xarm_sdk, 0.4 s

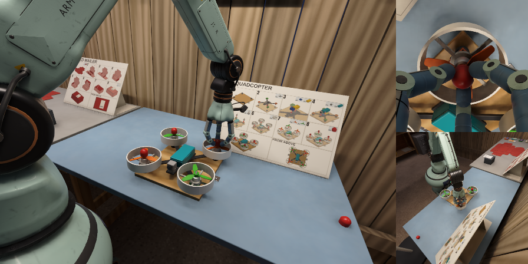R 412 -209 90, 0 -1 -100, -96 -27 0, 19, tips 0 -17 146, 17 7 146, -14 10 146. Base. Camera -148 -355 406, 83 33 -45, 40 -91 7
arm.set_servo_cartesian([411.9, -209.2, 90.1, -179.9, -0.4, -74.2])
arm.set_gripper_position(115)
arm.move_thumb(0.0, -17.3, 146.0)
arm.move_index(17.1, 7.4, 145.9)
arm.move_middle(-13.6, 10.1, 146.0)
base.move(0.0, 0.0, 0.0)

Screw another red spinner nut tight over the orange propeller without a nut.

arm.set_servo_cartesian([412.0, -210.0, 101.6, -179.9, -0.3, -74.0])
arm.set_gripper_position(210)
arm.move_thumb(0.0, -25.8, 146.0)
arm.move_index(22.6, 12.4, 145.9)
arm.move_middle(-21.9, 13.6, 146.1)
